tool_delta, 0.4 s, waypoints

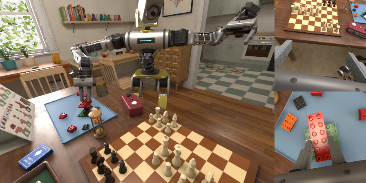R -316 333 624, -5 91 -41, -99 0 10, 31. L 439 76 639, -63 61 -49, -59 5 81, 110. Base. Camera 428, -3 43 90, 100 6 0

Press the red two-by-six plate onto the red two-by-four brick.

R494500512501497500469 L502499502500500500500 B500500500
